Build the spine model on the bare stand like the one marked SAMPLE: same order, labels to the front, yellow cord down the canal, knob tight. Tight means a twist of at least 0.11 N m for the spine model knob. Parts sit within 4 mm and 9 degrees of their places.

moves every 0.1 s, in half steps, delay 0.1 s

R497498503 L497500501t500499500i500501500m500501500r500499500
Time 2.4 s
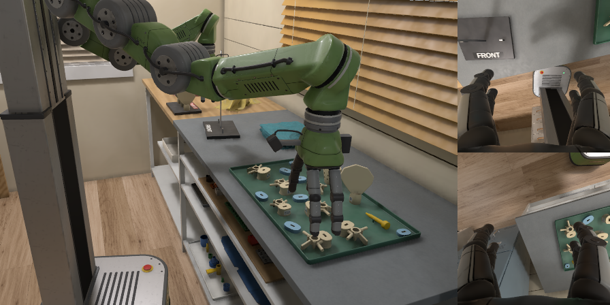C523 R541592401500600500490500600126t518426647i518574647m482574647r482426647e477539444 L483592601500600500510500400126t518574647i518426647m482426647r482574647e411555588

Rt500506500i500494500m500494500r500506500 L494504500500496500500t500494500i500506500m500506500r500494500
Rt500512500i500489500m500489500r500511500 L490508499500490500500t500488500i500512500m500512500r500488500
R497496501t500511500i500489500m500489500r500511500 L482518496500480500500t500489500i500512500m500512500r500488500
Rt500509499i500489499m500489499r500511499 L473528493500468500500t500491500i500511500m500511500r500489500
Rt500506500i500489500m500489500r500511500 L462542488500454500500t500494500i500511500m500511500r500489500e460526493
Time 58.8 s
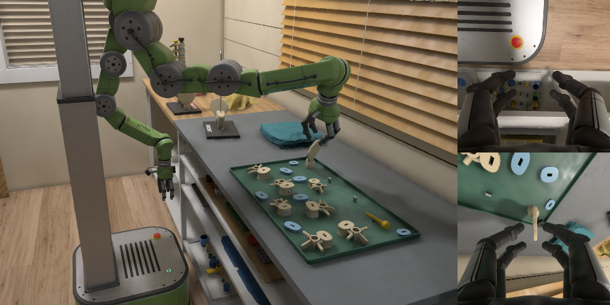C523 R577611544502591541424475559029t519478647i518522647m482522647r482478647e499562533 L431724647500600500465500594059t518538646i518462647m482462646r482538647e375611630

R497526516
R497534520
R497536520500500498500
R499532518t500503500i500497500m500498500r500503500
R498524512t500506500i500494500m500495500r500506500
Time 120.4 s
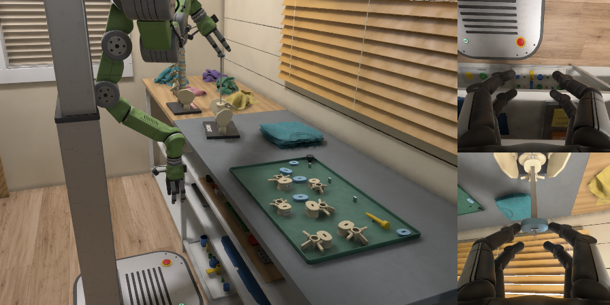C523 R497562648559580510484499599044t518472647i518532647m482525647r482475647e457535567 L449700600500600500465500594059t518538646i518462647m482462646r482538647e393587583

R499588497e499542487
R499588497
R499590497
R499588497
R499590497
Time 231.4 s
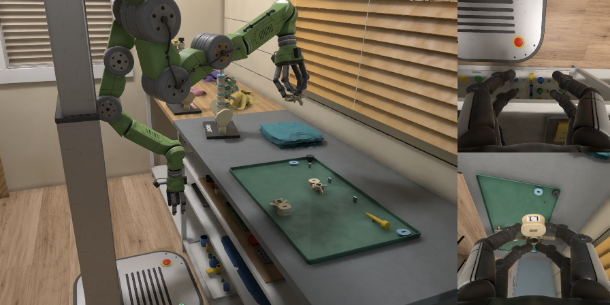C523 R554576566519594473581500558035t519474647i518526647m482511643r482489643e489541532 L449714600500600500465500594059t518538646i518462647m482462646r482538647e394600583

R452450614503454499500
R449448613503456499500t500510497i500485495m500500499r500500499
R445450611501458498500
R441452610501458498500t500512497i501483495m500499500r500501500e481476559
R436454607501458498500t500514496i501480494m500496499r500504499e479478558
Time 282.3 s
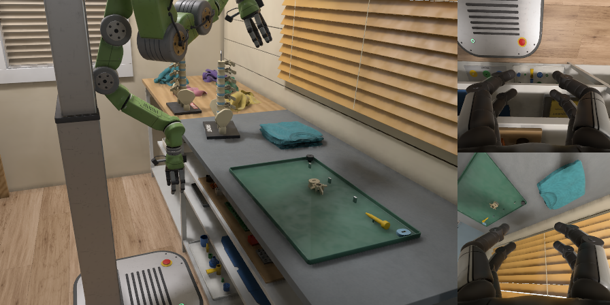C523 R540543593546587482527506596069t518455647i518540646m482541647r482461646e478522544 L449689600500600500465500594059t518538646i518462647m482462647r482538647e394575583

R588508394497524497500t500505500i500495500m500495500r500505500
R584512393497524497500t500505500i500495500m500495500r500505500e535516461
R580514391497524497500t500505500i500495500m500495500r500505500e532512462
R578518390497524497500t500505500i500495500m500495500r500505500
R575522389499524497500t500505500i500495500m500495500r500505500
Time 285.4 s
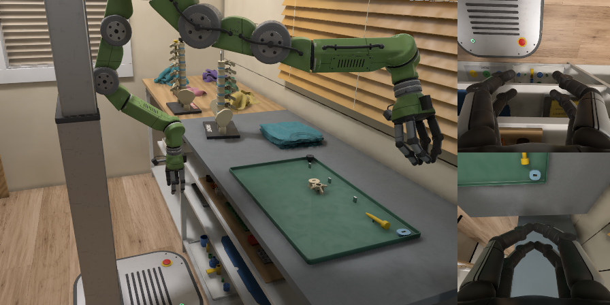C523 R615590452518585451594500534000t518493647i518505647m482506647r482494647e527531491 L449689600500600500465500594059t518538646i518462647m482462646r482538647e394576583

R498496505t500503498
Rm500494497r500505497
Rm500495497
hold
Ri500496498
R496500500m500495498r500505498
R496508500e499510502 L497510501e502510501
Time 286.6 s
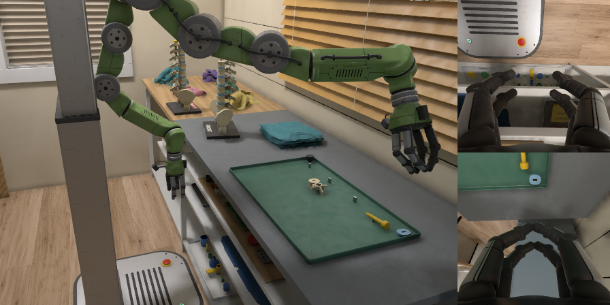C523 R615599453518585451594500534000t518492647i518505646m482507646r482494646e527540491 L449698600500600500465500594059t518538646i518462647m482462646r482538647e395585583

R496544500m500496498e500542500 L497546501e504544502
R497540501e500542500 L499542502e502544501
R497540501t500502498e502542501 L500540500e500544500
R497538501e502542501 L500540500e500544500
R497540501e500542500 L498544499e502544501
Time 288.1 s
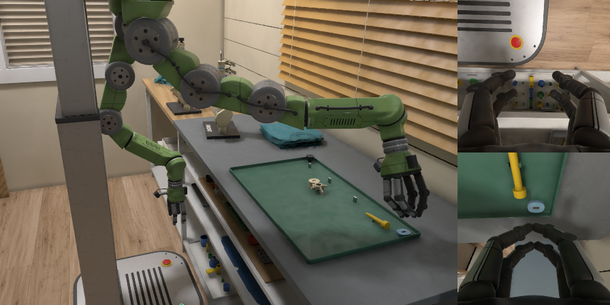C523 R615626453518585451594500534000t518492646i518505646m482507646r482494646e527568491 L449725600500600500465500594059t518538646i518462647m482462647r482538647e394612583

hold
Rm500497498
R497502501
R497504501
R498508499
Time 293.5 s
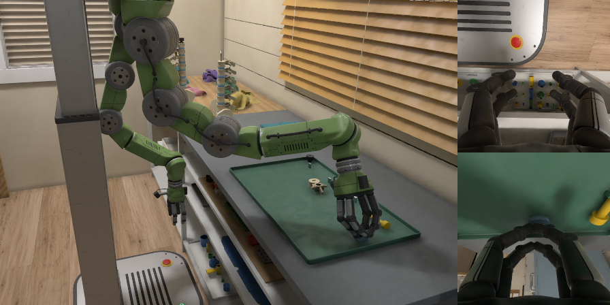C523 R585637447519585451594499535000t518493646i518505645m482506645r482495645e498592491 L449726600500600500465500594059t518538646i518462647m482462646r482538647e394612583

Rt500492501i500510501m500509501r500490501
Rt500492501i500511501m500510501r500490501
Rt500492501
Ri500508502
Rt500499500i500507502
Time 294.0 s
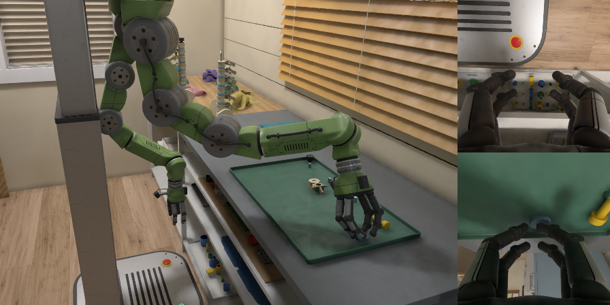C523 R586637447519585451594499535014t518484646i518513645m482515646r482485646e498592491 L449726600500600500465500594059t518538646i518462647m482462647r482538647e394612583

hold
Ri500506502
hold
R498496499
R498492499t500497500i500508501m500504500r500496500
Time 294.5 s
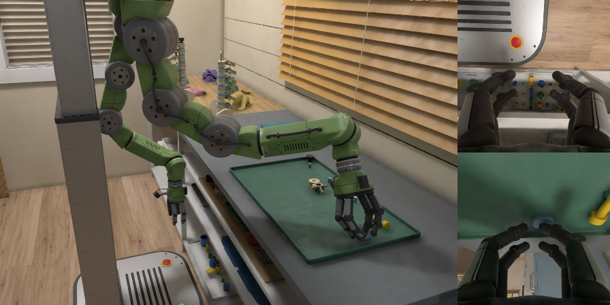C523 R585637447519585451594499535018t518484646i518517647m482516646r482485646e498592491 L449726600500600500465500594059t518538646i518462647m482462646r482538647e394612583

R498480499t500493500i500511501m500507500r500492500
R498466499i500506499
R497454501t500496500i500501499
R497450501i500498499
R499456502i500498500
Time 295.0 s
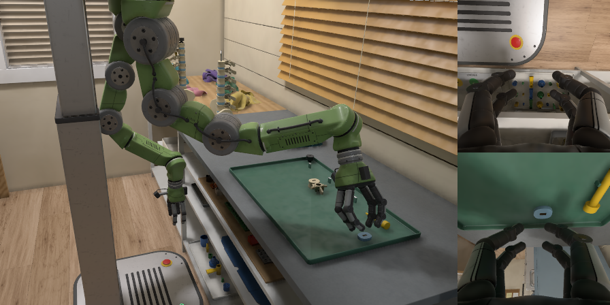C523 R585629447519585451594499535032t518477646i518525646m482523646r482477646e499590490 L449726600500600500465500594059t518538646i518462647m482462646r482538647e394612583

R498468499
R497484501i500499500
hold
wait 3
Rt500498501i500502501m500503501r500498501
Rt500485504i500514504m500515504r500486504
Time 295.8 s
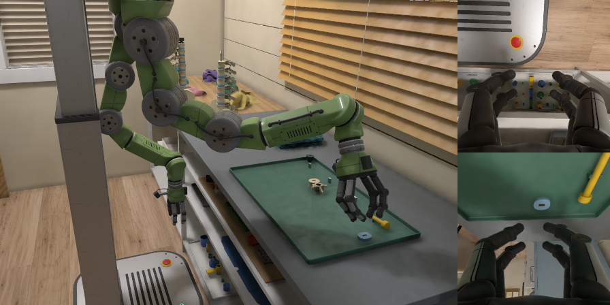C523 R585625447519585451594500535031t518477647i518524647m482523646r482477646e500589490 L449726600500600500465500594059t518538646i518462647m482462647r482538647e394612583

Rt500469504i500532504m500533504r500467504
Rt500460501i500543500m500542500r500458500
Rt500466497i500538496m500537496r500462496
Rt500479496
Rt500488497
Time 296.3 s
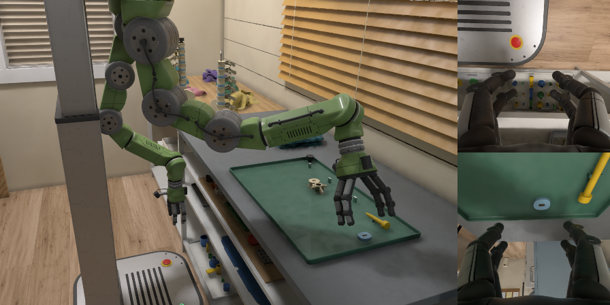C523 R585625447519585451594500535119t518433649i518568649m482567648r482432648e500589490 L449726600500600500465500594059t518538646i518462647m482462647r482538647e394612583

Rm500504499
Rr500499500
Rt500504500i500499500m500498500r500502500
R500498500500496504500t500513500i500493500m500491500r500508500
R500500500500488509500i500488500m500488500r500512500
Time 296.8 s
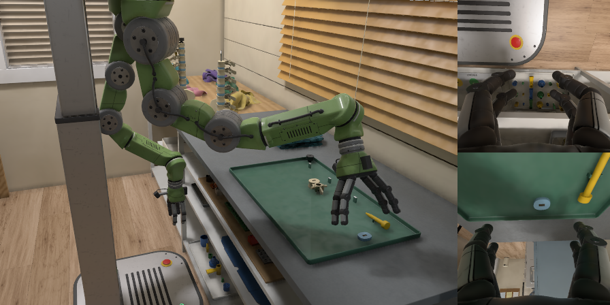C523 R585625447519585451594500535126t518427647i518573647m482572647r482427647e500588490 L449726600500600500465500594059t518538646i518462647m482462646r482538647e394612583

R500504500501478513500t500510500i500489500m500488500r500512500
R501508503500466520500t500507500i500489500m500488500r500511500
R503510503501456527500t500506500i500489500m500488500r500511500
R503510503502448529500t500505500i500489500m500488500r500512500
R503512503502446529500t500505500i500489500m500488499r500511500
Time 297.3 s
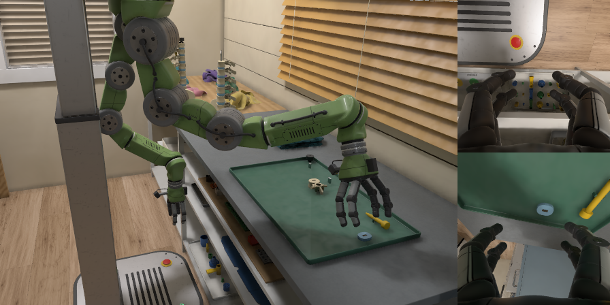C523 R586627447516588456578516560096t518443647i518555647m482553647r482446647e502586489 L449726600500600500465500594059t518538646i518462647m482462646r482538647e394612583

R501510503501446529500t500506500i500489498m500488494r500512496
R500508504501446529500t500508499i500489493m500488489r500512491
R500508504503446528500t500509500i500488488m500488486r500513486
R502508505504446526500t500509497i500489486m500496494r500508490e510476491 Le501500498
R500508504505446524500t500509493i500496493m500496494r500503493
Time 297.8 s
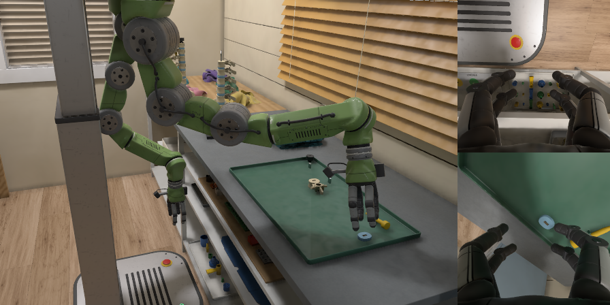C523 R587630448512593465533529590067t518454647i518537638m482534635r482466636e505581487 L449726600500600500465500594059t518538646i518462647m482462646r482538647e394612583

R500506504504444521500t500509489i500497495r500502496
R500504504505444519500t500509489
R500506504506442520500t500504494
R500504504506442520500t500502496
R499504506507440518500t500502497
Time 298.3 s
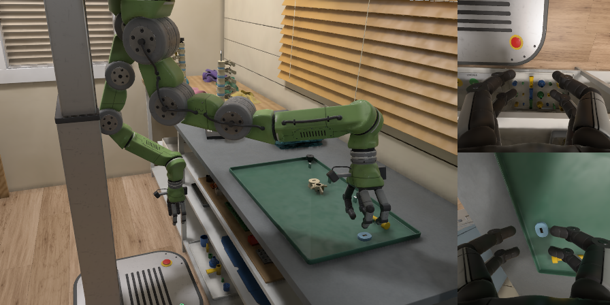C523 R588633450508596475478526594049t518466634i518532631m482531631r482469631e508576484 L449726600500600500465500594059t518538646i518462647m482462646r482538647e394612583

R499504506507440518500t500502501i500496499m500496499r500504499 L499500502
R498502505508438517500t500499502i500500499m500501500r500499500
R498502505509438515500t500501498m500501500r500499500
R498502505508436512500i500502500
R499500506509434510500
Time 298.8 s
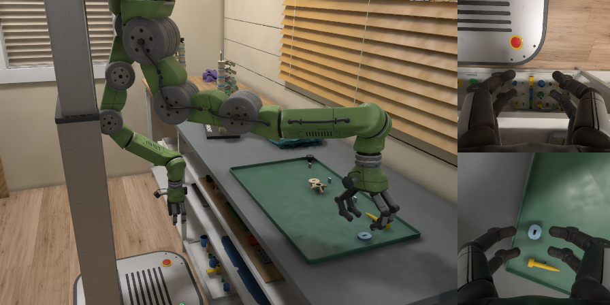C523 R588634451504599485428513568047t518468632i518531630m482531631r482469630e511571482 L449726600500600500465500594059t518538646i518462647m482462647r482538647e394612583

R498500505510434511500
R498498505511434509500e514484489
R497498507512436507500e511498490
R499498508513436506500e511498490
R499496508511436505500e511496490 Le504496502
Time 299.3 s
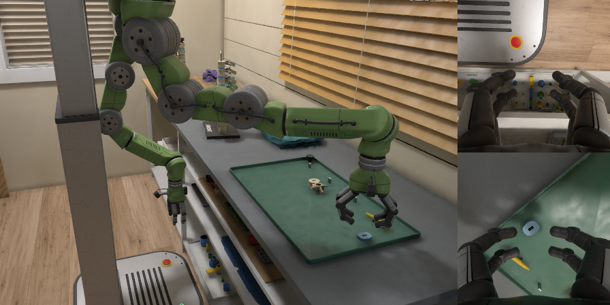C523 R588635453501600498400501509047t518469630i518531630m482531631r482469630e514569479 L449726600500600500465500594059t518538646i518462647m482462646r482538647e393613583

R497496507512438503500e511494490
R496502505511446500500e508496491
R496508505508458501500
R498506504506474501500e507506494 Le501500498
R498506504504486500500
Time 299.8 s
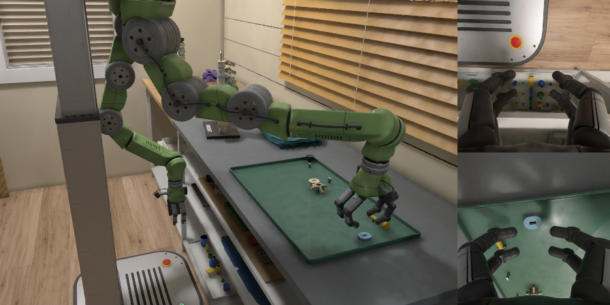C523 R587636455498600506405499467047t518469630i518531630m482531631r482469630e516568476 L449726600500600500465500594059t518538646i518462647m482462647r482538647e394612583

hold
R497500501
hold
hold
hold
R497508501
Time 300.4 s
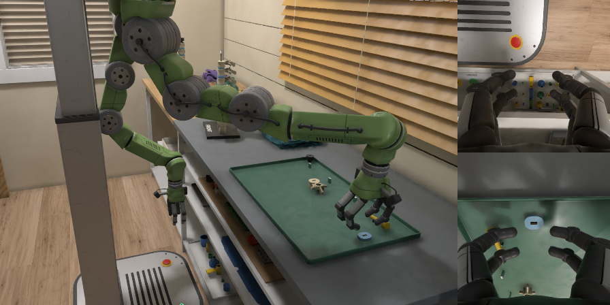C523 R587637455498600507407500464047t518469630i518531630m482531631r482469630e516569476 L449726600500600500465500594059t518538646i518462647m482462647r482538647e394612583

R496518500498498499500
R496530500
R497536501t500505500i500497500m500497500r500502500
R497530501t500507500i500495500m500495500r500505500
R497518501
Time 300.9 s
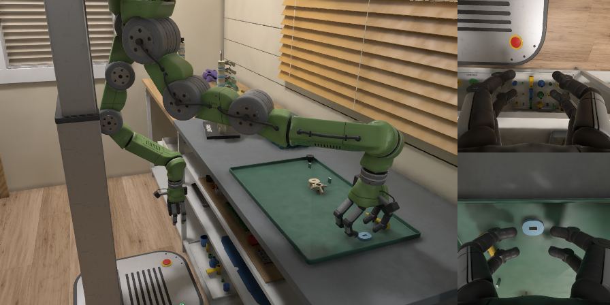C523 R587644455497600506407500463043t518471630i518530630m482530631r482469630e516572476 L449726600500600500465500594059t518538646i518462647m482462647r482538647e394612583

R497506501t500504500i500495500m500495500r500505500
Ri500496501m500495500r500505500
Ri500496501
Rt500500499i500496499m500495498r500504498
Rt500507496i500485494m500485493r500514493
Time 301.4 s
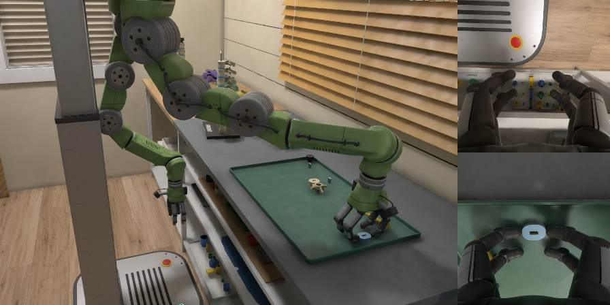C523 R587645455498600506407500463033t518476630i518525630m482523630r482476630e516572476 L449726600500600500465500594059t518538646i518462647m482462647r482538647e394612583

Rt500514492i500476487m500477486r500523487
R497498501t500513494i500480490m500483490r500517491
R497488501t500513495i500481492m500492498r500508498
R497478503t500509498i500486496m500503506r500497505
R495462515500504500500t500507498i500489497m500506506r500494506
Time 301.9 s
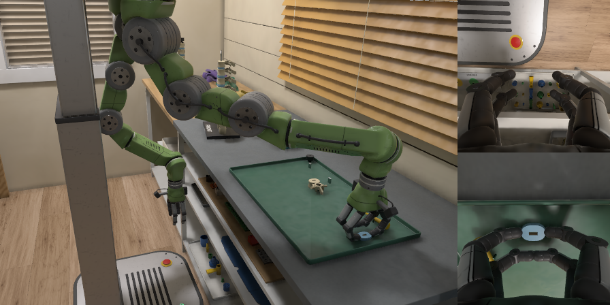C523 R587644455498600506407500463030t518477630i518523629m482506622r482493623e516572476 L449726600500600500465500594059t518538646i518462647m482462646r482538647e394612583

R494452534499508502500t500503499i500494499m500510506r500490506
R491448560497512501500t500502499i500496499m500510504r500490504
R487452586497518503500
R482460612497524503500
R478466626497528503500t500502499i500497499m500502501
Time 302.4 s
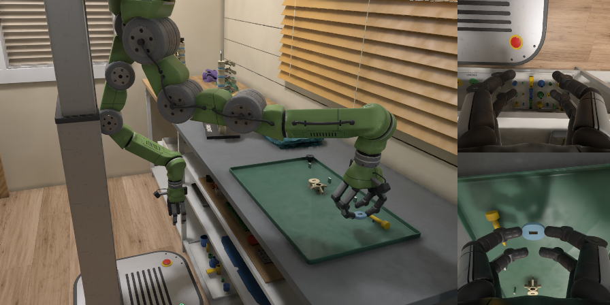C523 R585633470498600504403499474031t518476631i518523631m482517629r482482629e510573486 L449726600500600500465500594059t518538646i518462647m482462646r482538647e394612583

R474470630497530503500m500502501r500499501
R471468631497532503500r500498501
R468468632497534503500t500502499i500498499m500502500
R467466632497534503500
R463466630497534501500
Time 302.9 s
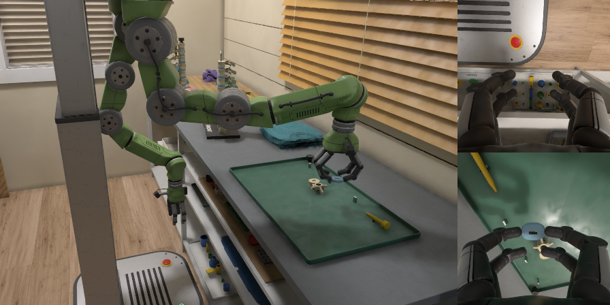C523 R577624507498600501400498505032t518476631i518524631m482520630r482480630e503576501 L449726600500600500465500594059t518538646i518462647m482462647r482538647e394612583

R459464628497534501500
R457464628497534501500
R458464626498536499500r500499500
R456464625498536499500e483472549 Le501500498
R453464623500536500500e485460550
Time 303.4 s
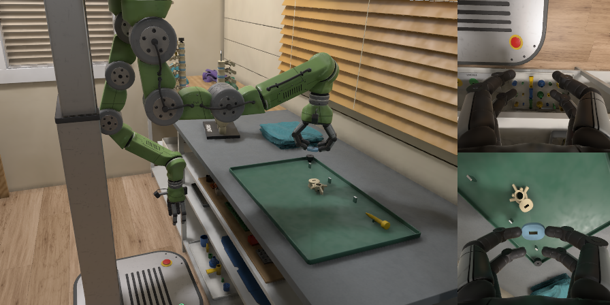C523 R568615537499600498406500534032t518476631i518524631m482520630r482479630e498573515 L449726600500600500465500594059t518538646i518462647m482462647r482538647e394612583

R449462622501534498500e483464549 Le504498502
R449462622500534496500t500501500i500498500e484466552 Le502502501
R448464619499534497500e488468553
R446462618501534498500e489468556 Le502500501
R442464617502534496500e487468555 Le502502501
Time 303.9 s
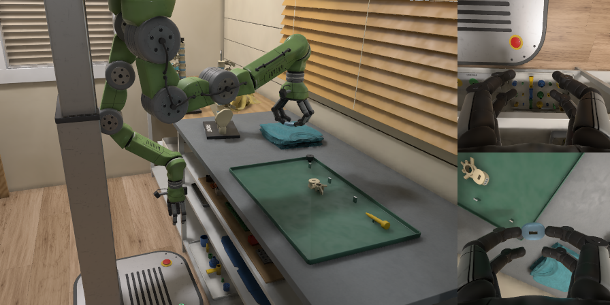C523 R554606569501600497421502562033t518475631i518524631m482520630r482479630e494563529 L449726600500600500465500594059t518538646i518462647m482462646r482538647e394612583

R440466613502532496500e488474558
R445468600503528497500e489480554
R452472586503524497500
R465480561503518499500
R478488536503512499500
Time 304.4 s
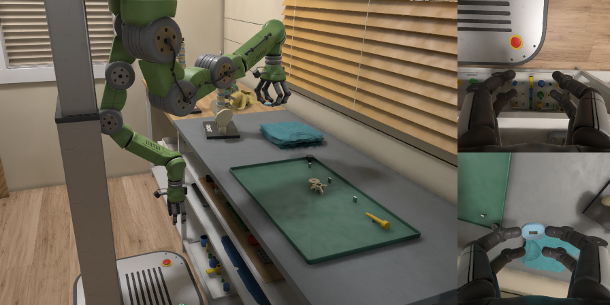C523 R540598596503600497440504580033t518475631i518524631m482520630r482479630e491558543 L449726600500600500465500594059t518538646i518462647m482462646r482538647e394612583

R489494515
hold
hold
hold
hold
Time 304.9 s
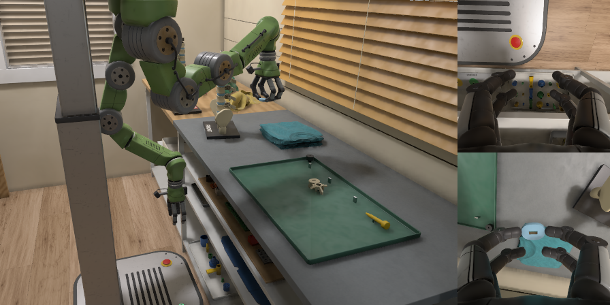C523 R538597600503600498443504582033t518475631i518524631m482520630r482479630e490558544 L449726600500600500465500594059t518538646i518462647m482462646r482538647e394612583

hold
R500500496
hold
R500498496
hold
hold
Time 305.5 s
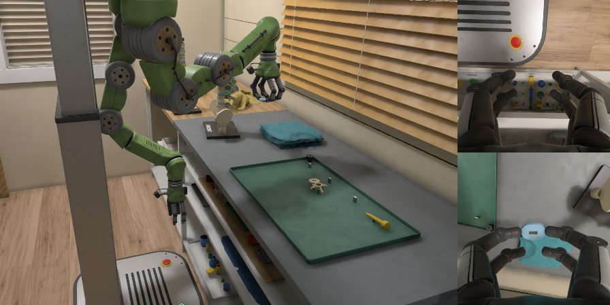C523 R539597599503600498443504582033t518475631i518524631m482520630r482479630e490558544 L449726600500600500465500594059t518538646i518462647m482462647r482538647e394612583

hold
R498492499e500492500 L499492497e500494500
R499480497e500480500 L499480497e500482500
R499466497e500466500 L500468500e502468501
R499456497e500458500 L500456500e500460500
R499444497e502450501 L500446500e495456498
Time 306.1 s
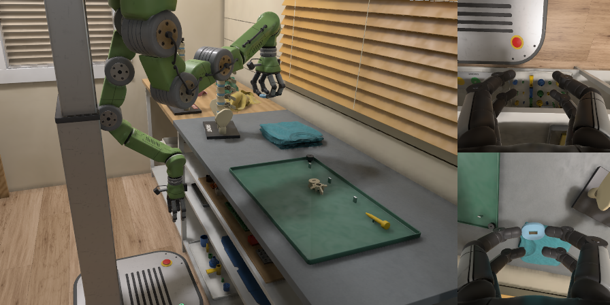C523 R539589599503600498443504582033t518475631i518524631m482520630r482479630e490551544 L449718600500600500465500594059t518538646i518462647m482462646r482538647e393606583

R499448497e502452501 L498450499e496456498
R498452499e502454501 L500452500e498456499
R498456499e500458500 L499456497e500458500
R499456497e500458500 L501456498e500458500
R497458497e500458500 L498458499e502458501
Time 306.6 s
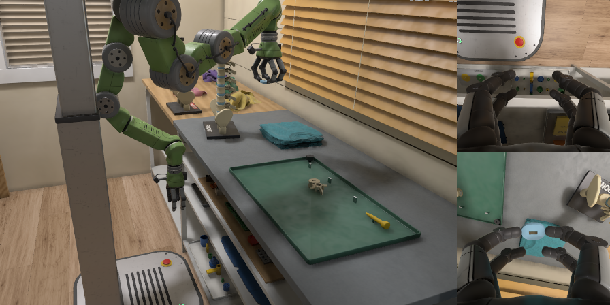C523 R539577599503600498443504582033t518475631i518524631m482520630r482479630e491539544 L449705600500600500465500594059t518538646i518462647m482462647r482538647e392595583

R497458497e500458500 L500458500e502458501
R499458497e500460500 L498460499e502458501
R499458497e502458501 L499458497e502458501
R499456497e500456500 L499456497e500458500
R499456497e500458500 L500456500e500458500
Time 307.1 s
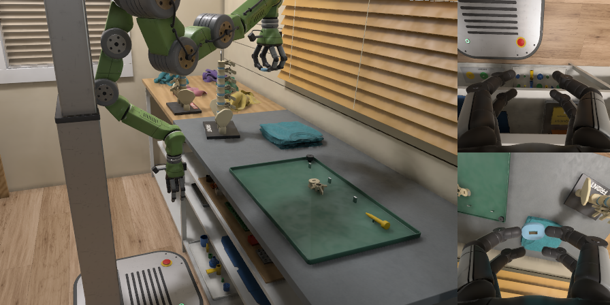C523 R539567599503600498443504582033t518475631i518524631m482520630r482479630e490528544 L449695600500600500465500594059t518538646i518462647m482462646r482538647e393583583

R499458497e502460501 L500460500e502460501
R498466499e500466500 L501466498e505462502
R498478499e500476500 L499478497e509468504
hold
hold
